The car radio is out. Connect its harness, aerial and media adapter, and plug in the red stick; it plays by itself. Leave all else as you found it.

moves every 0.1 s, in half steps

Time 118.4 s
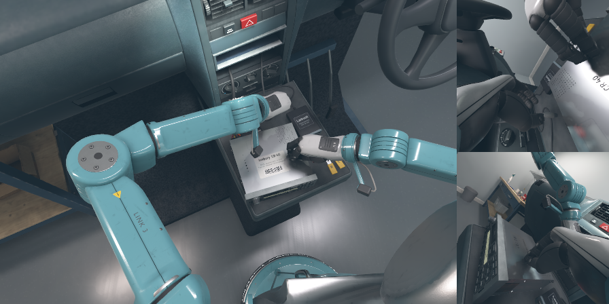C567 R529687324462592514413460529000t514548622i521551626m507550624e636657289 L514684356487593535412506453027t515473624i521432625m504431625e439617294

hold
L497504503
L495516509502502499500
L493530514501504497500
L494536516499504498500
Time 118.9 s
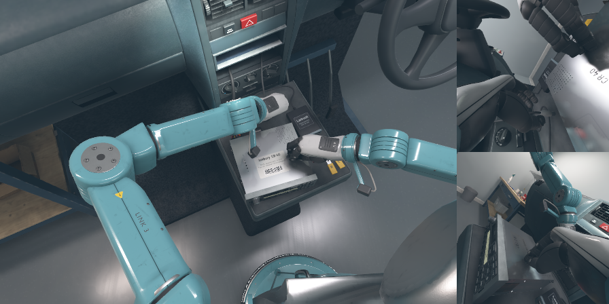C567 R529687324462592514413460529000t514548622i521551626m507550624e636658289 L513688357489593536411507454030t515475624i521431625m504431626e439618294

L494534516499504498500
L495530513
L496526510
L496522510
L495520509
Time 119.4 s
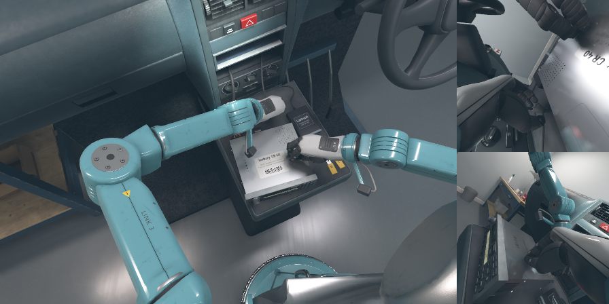C567 R529687324462592514413460529000t514548622i521551626m507550624e636658289 L512694360490593536411507455030t515475624i521431625m504431626e441622295

hold
L500504504
L500502504
hold
Lt501493501i500504501
Lt500494501i501504501
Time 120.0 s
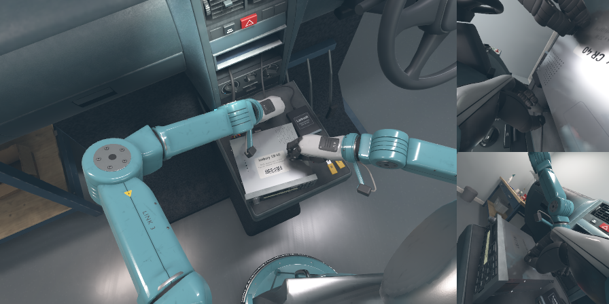C567 R529687324462592514413460529000t514548622i521551626m507550624e636658289 L512695360490593536411507455028t515474624i521431625m504431626e442623295

Lt500493501i501504501
Lt500494500i501505500
Li500506500
Li500507499
Li499507499
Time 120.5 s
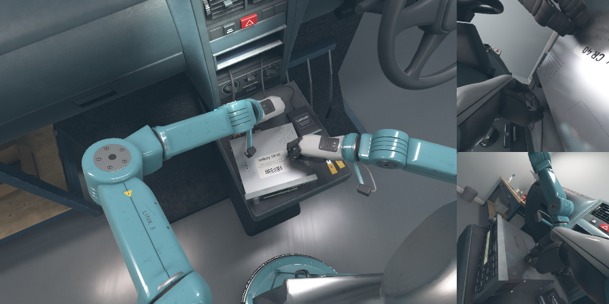C567 R529687324462592514413460529000t514548622i521551626m507550624e636658289 L512695360490593536411507455016t516466625i522440626m504431626e442623295

Li499508498
Lt500497499i499509497
Li499509497
Li499509497
Lt501494498i499509496
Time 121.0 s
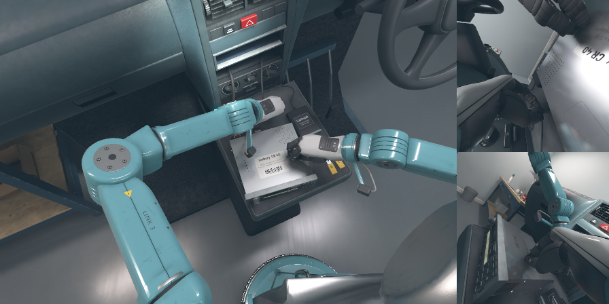C567 R529687324462592514413460529000t514548622i521551626m507550624e636658289 L512695360490593536411507455015t515468625i521445625m504431626e442623295

Lt501492498i500509496
Lt501489497i500509496
L502502504492500497500e510480509
L503500503483500496500
L504500505478500494500
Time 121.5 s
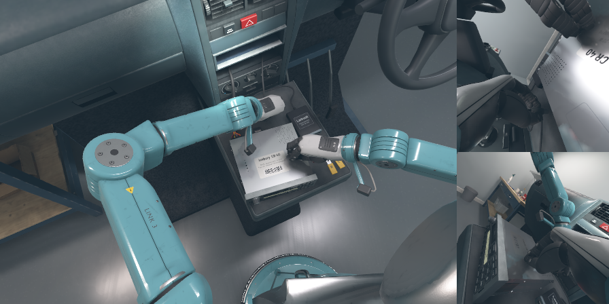C567 R529687324462592514413460529000t514548622i521551626m507550624e636657289 L513695360491595531411506455014t513468625i522447624m504431626e444619297

L504502505475500491500
L505502507473500492500
L507502506471500493500
L509504505470500491500
L508506503472500490500
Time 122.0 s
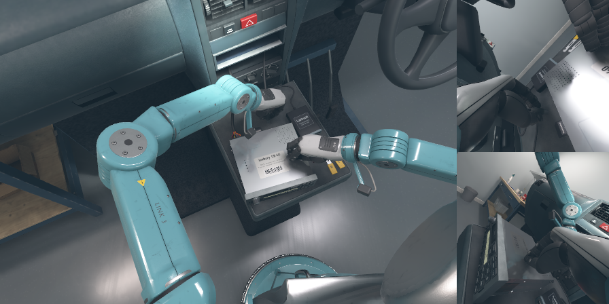C567 R529687324462592514413460529000t514548622i521551626m507550624e636657289 L515695360498600507411501454014t513468625i522447624m504431626e449619300

L508506503473500492500
L506504504473500492500
L507504506473500492500
L506504504475500493500
L503504503485500495500
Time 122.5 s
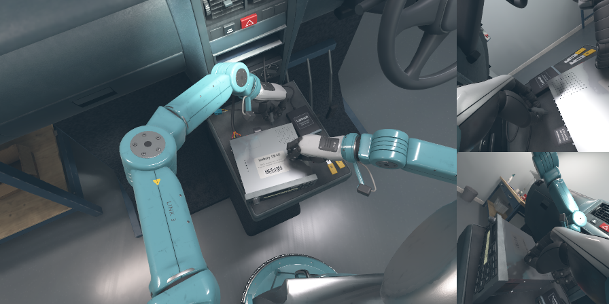C567 R529687324462592514413460529000t514548622i521551626m507550624e636657289 L517695359505598482411496455014t512468625i522447624m504431626e456626302

hold
hold
hold
L499506507504500500500
L496510510510500502500
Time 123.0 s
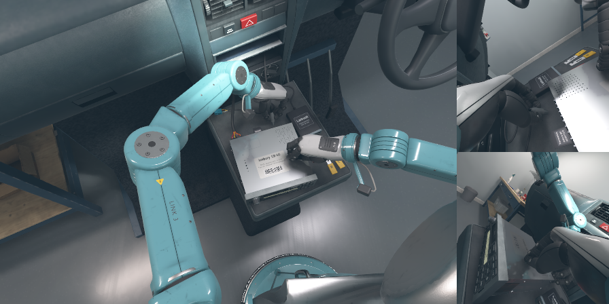C567 R529687324462592514413460529000t514548622i521551626m507550624e636657289 L518696360505598482411497455014t512468625i522447624m504431626e457627302

L496512510515498505500
L495514509520498507500e483482496
L497514508525500509500t503494499i498506498
L496514506528502510500t504491499i498507498
L497512503530500509500t505488498i498507497
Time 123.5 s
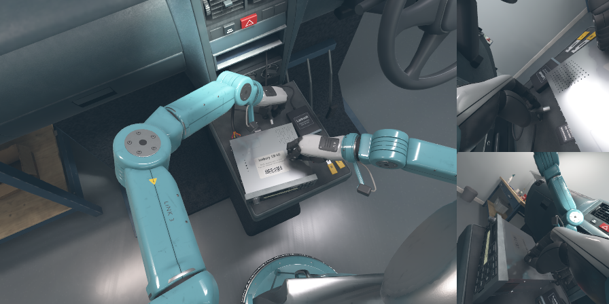C567 R529687324462592514413460529000t514548622i521551626m507550624e636657289 L517698362498600504411500454013t513467625i521447624m504431626e453622302

L499512503529500507500t505486497i499509496
L499510503526500506500t505486496e496472500
L499510503524500505500t505487496i500509496e498482501
L499508503514502503500
hold
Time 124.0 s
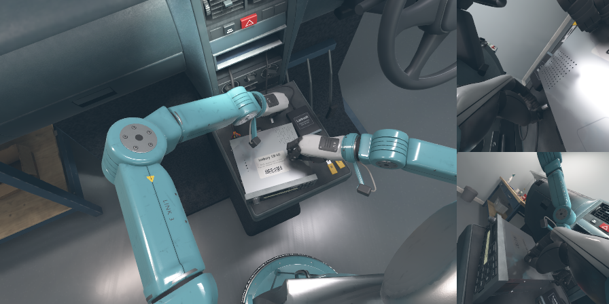C567 R529687324462592514413460529000t514548622i521551626m507550624e636657289 L517699363494597524411506455013t514466625i521446624m504431626e452616301

hold
hold
hold
hold
hold
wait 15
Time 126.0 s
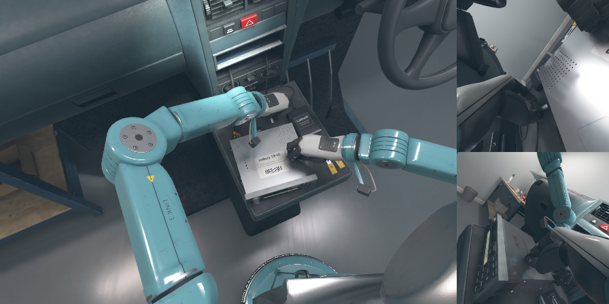C567 R529687324462592514413460529000t514548622i521551626m507550624e636657289 L517699363494597524411506455014t514467625i521445625m504431626e452616301

hold
hold
hold
hold
hold
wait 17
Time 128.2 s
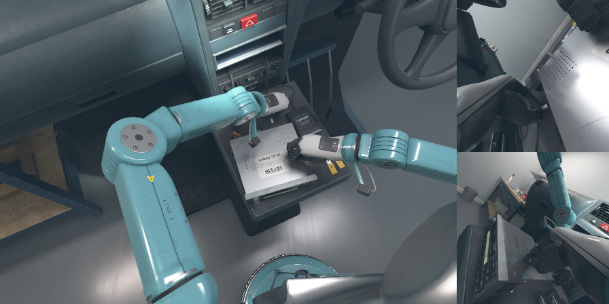C567 R529687324462592514413460529000t514548622i521551626m507550624e636657289 L517699363494597524411506455014t514467625i521445625m504431626e452616301

hold
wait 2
L501506497
L505506491
L508506488
L508506488
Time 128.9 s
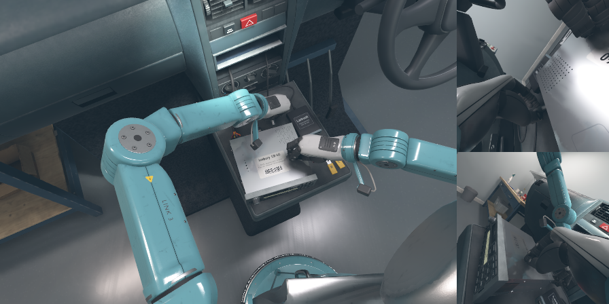C567 R529687324462592514413460529000t514548622i521551626m507550624e636657289 L518699361494597524411506455014t514467625i521445625m504431626e451617301

L503506492
hold
hold
L499506503
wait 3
Lt502498499i500505498
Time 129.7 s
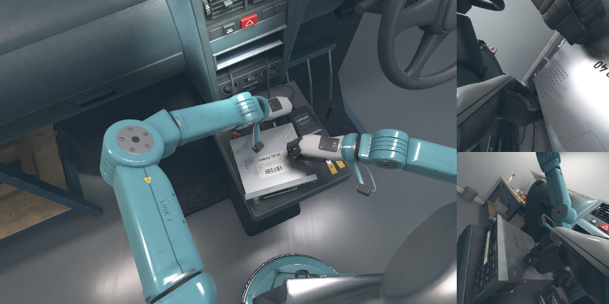C567 R529687324462592514413460529000t514548622i521551626m507550624e636657289 L519699359494597524411506455014t514466625i521445625m504431626e450617301

Lt501499500i500502499
Lt500499500i500499500
L497502503499502503500t500499500m500499500
L497498503498510505500t500501500i500498500m500498500e509490505
L500494504498518505500t501502500i500498500m500497500
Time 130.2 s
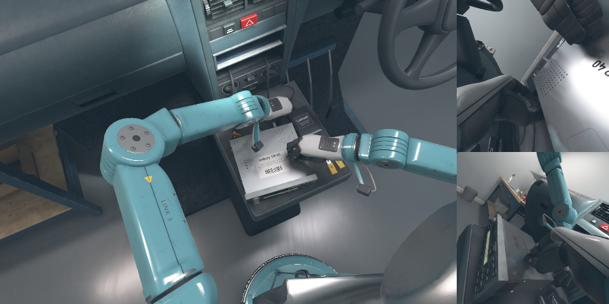C567 R529687324462592514413460529000t514548622i521551626m507550624e636657289 L518699359493597523409504458017t514468625i521443625m504430626e451616301

L500492504498522505500t501504500i500496500m500495500
L500492504498520505500t501508499i500490500m500494500
L499496503499512503500i500490501m500497500
Lt500504500m500500499
Lt500501500m500503500
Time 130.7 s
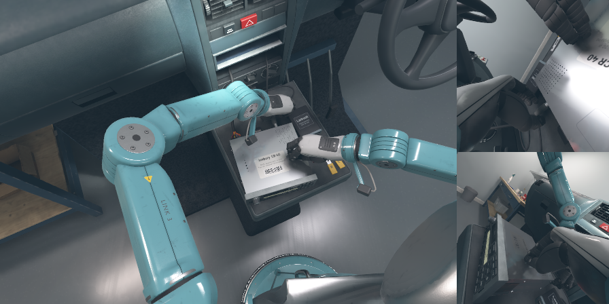C567 R529687324462592514413460529000t514548622i521551626m507550624e636657289 L519697359493597524405500470033t515476625i521432626m504424625e451616301

Li500499500m500504500
L499504503m500504500
L498508501498494501500m500504500e500500500
L497510499500486500500e500494500
L497510497501482502500e500494500
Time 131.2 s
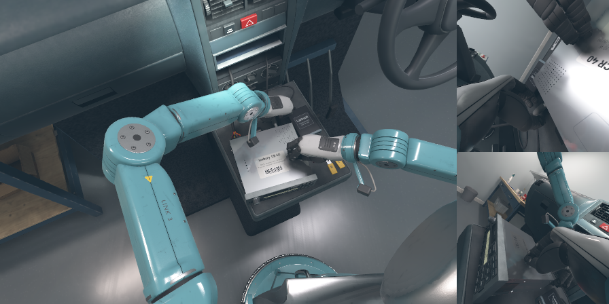C567 R529687324462592514413460529000t514548622i521551626m507550624e636657289 L518698359492597523406500465030t515476625i521431626m504430625e451616301

L497508499500484500500e500498500
hold
L499504503
hold
hold
Lt500494500i500506500m500505500
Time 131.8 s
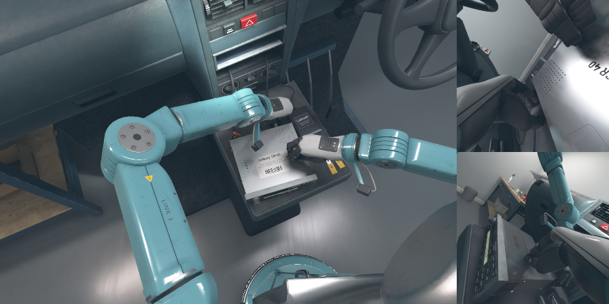C567 R529687324462592514413460529000t514548622i521551626m507550624e636657289 L518699358490597523409500459030t515476625i521431626m504431625e451616301

hold
Lt500494500i500506500m500505500
Lt500495500i500506500m500505500
Lt500495500i500506500m500505500
Lt500495500i500506500m500505500
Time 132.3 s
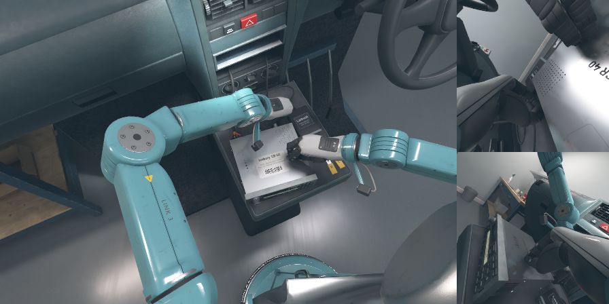C567 R529687324462592514413460529000t514548622i521551626m507550624e636657289 L518699358490597523409500459012t515467625i521441626m504439625e451616301

Lt500494500i500506500m500505500
Lt500500499i500501499m500505499
Lt500497499i500503499m500501500
Lt501489497i499508498m500502499
Lt502482494i499512496m500503498
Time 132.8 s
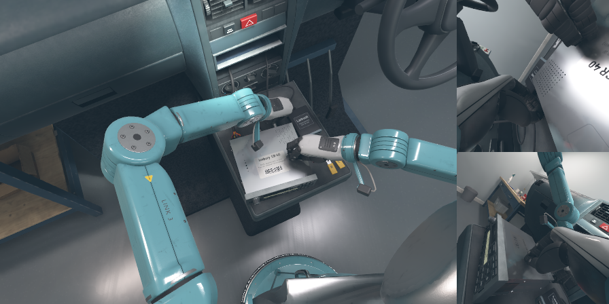C567 R529687324462592514413460529000t514548622i521551626m507550624e636657289 L518699358490597523409500459009t515466625i521443626m504442626e451616301

Lt502478492i499515494m500506497
hold
hold
L498492505497498499500t503480493
L499482509492498497500
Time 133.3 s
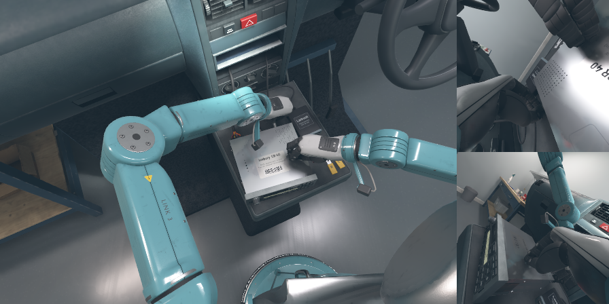C567 R529687324462592514413460529000t514548622i521551626m507550624e636657289 L518697359490597521409500458007t514465625i522443626m503442625e451615301

L505484511483496490500
L509494511472496486500
L511502511468496485500
L512504508470496485500
L512504502477496486500
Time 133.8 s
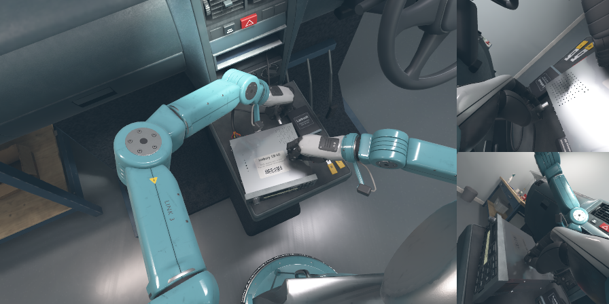C567 R529687324462592514413460529000t514548622i521551626m507550624e636657289 L521696360502600497411500455007t514465625i522443626m503442625e454622302

L509504496485498491500
L506504498494498496500
hold
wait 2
L498502501
hold
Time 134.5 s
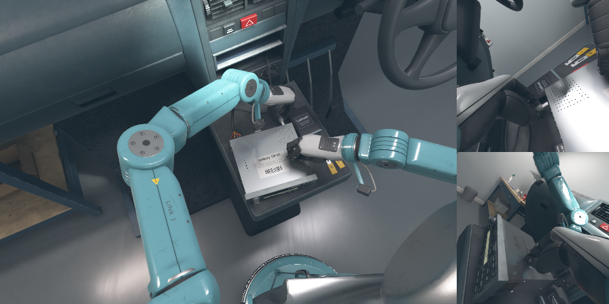C567 R529687324462592514413460529000t514548622i521551626m507550624e636657289 L523696358505600493411501454007t514465625i522443626m503442625e455624302

L499502498
L499502498e501492502
L499502498
L501502497497500499500
L499502498
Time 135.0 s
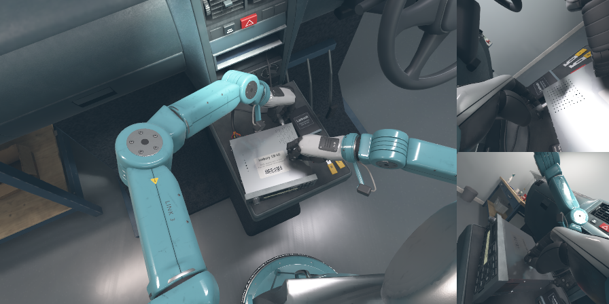C567 R529687324462592514413460529000t514548622i521551626m507550624e636657289 L523696357505600492411501454007t514465625i522443626m503442625e454623302

L499502498
L499502498
L499502498500500500500
L500502500
L500502500
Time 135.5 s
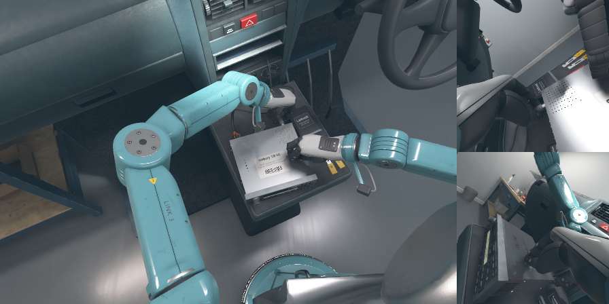C567 R529687324462592514413460529000t514548622i521551626m507550624e636657289 L523696356505600492411501454007t514465625i522443626m503442625e454622302

L501502497
L501504497
L503504497t505480493i498515494m501506497
L502502495
hold
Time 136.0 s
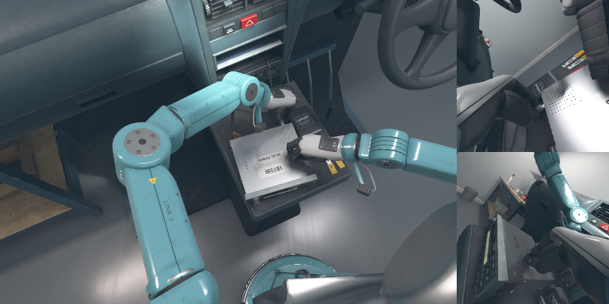C567 R529687324462592513413460529000t514548622i521551626m507550624e636657289 L523695356505600493411501454007t513465624i520443626m504442625e453622302

hold
hold
L502504499
L501504502
L500504504
L498504505
